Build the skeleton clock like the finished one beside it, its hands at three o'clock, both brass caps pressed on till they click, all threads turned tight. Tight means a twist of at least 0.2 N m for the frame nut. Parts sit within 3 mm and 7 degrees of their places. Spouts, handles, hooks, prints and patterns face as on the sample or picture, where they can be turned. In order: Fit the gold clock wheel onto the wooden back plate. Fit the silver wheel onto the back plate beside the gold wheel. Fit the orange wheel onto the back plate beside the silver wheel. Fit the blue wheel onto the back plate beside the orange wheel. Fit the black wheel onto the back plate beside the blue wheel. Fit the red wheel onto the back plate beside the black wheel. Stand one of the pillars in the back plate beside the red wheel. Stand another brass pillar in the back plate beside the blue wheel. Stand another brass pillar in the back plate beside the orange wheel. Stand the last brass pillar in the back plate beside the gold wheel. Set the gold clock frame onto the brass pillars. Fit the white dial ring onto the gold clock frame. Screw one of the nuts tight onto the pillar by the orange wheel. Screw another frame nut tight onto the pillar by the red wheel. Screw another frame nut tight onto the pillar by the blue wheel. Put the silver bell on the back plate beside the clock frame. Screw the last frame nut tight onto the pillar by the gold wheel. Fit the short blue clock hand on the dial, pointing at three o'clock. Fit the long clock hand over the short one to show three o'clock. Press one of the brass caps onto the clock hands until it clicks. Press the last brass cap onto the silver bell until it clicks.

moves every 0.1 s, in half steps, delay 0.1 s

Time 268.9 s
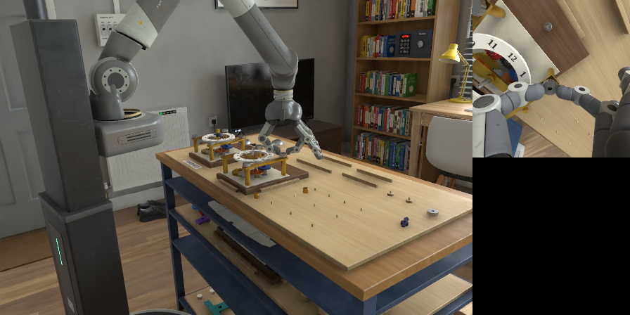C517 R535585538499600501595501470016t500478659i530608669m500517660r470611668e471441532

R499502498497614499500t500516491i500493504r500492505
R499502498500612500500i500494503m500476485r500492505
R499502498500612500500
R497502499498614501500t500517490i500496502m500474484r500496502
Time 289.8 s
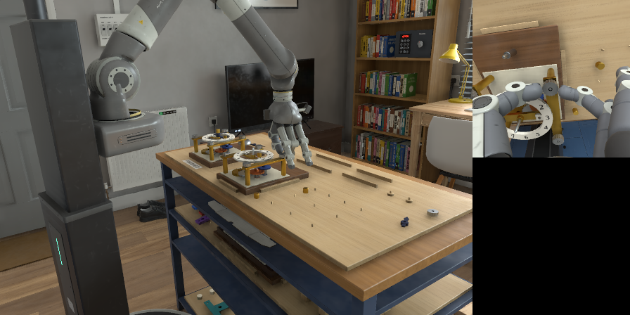C517 R535586538500600500545500411024t500474658i530607671m500521660r470606670e469443542

R500498500500384500500i500514489r500513491
R499498503500386500500i500511491r500512491
R499500503501386502500i500505496r500508494
R501500502501384502500i500504497r500505496
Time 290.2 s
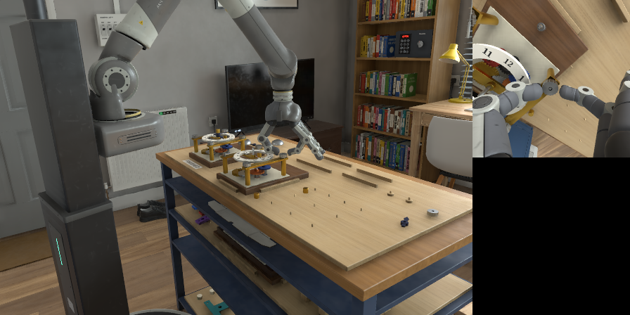C517 R535586538500600500600500490024t500475658i530616664m500522660r470620661e471441531

R500500500500384500500r500503497
R498500501500386500500i500505496
R498500501500386500500i500505495r500501499
R500500500500386500500
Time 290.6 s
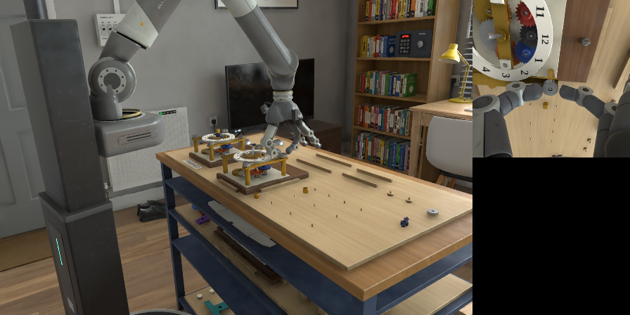C517 R534586539500600500578500563024t500475658i530620661m500522660r470623658e473441524

R497500499501384502500i500504496
R497500499501392502500
R500500500502434499500
hold
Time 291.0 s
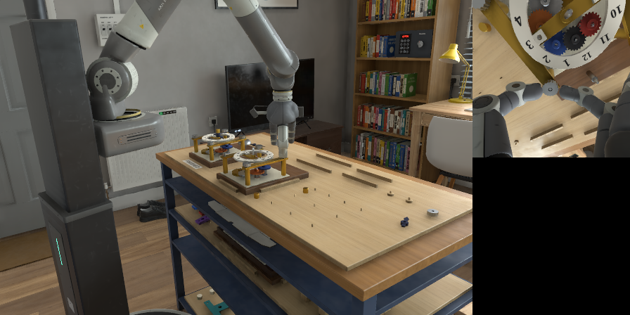C517 R534586539500600500496500600024t500475658i530621661m500522660r470624657e475441515

hold
hold
Rt500505500i500504496m500496500
R500500500498506501500m500495500
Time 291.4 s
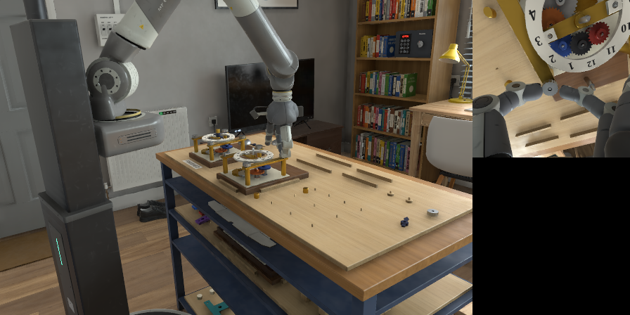C517 R534586539500600500493500600024t500475658i530621660m500522660r470624657e475441515

R500500500498520501500t500505499m500495500
R501500502500536500500t500499499i500504496m500499500
R501500502500568500500t500502498i500503497m500495498r500498502
R501502502500600500500i500502498r500496504
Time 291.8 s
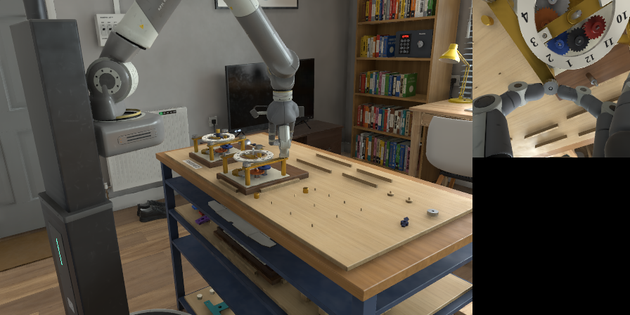C517 R534586539500600500508500600018t500477659i530620661m500519660r470624657e475441517

R501500502500612500500t500503499i500501499r500494505
R500500500500614500500t500504498m500496498
R500500500500614500500t500505498i500501499m500495498r500498502
R500500500500614500500m500494497r500496503
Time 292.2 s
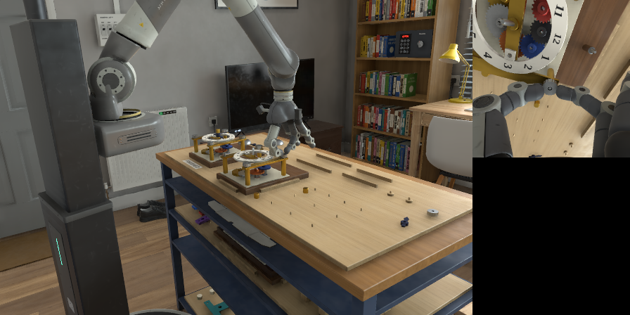C517 R535586538500600500578500563017t500477658i530618663m500517660r470619662e473441524

R500500500500614500500t500506498m500493497
R500500500498612501500t500507497i500502498m500492496r500497502
R500500500498612501500i500502498m500491496r500497502e491504536
R500502500499614498500t500508496i500502498m500490495r500497502
